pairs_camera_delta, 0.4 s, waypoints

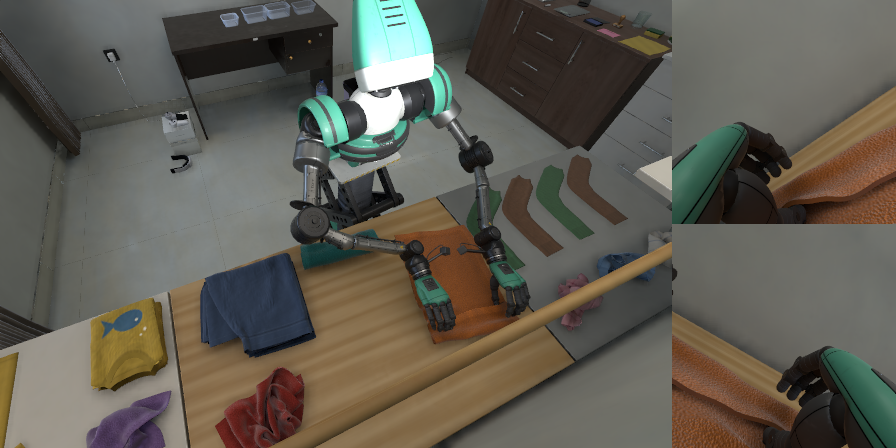R 315 284 925, 25 93 26, 20 21 -96, 38, tips 15 21 124, 21 75 125, 4 74 125, -13 72 122, -29 74 110. L 501 253 945, 6 97 21, -20 -20 96, 39, tips 15 -19 124, 21 -74 126, 4 -73 125, -13 -71 122, -28 -76 109. Base. Camera 1738, 1 -61 -80

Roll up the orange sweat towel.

R: position x=-9 y=-24 z=+6 rotation rx=+9.9 ry=-2.1 rz=+1.7 grip=+4 thumb thumb_x=+0 thumb_y=-4 thumb_z=+0 index index_x=+0 index_y=+0 index_z=+0 middle middle_x=+0 middle_y=+1 middle_z=+0 ring ring_x=+0 ring_y=+2 ring_z=+0 little little_x=+2 little_y=+3 little_z=+0 | L: position x=-8 y=-23 z=+5 rotation rx=+10.3 ry=-1.9 rz=+1.7 grip=+2 thumb thumb_x=+0 thumb_y=+1 thumb_z=+0 index index_x=+0 index_y=-1 index_z=+0 middle middle_x=+0 middle_y=-1 middle_z=+0 ring ring_x=+0 ring_y=-4 ring_z=-1 little little_x=+0 little_y=-1 little_z=+0 | base forward=+0 left=+0 turn_left=+0.0
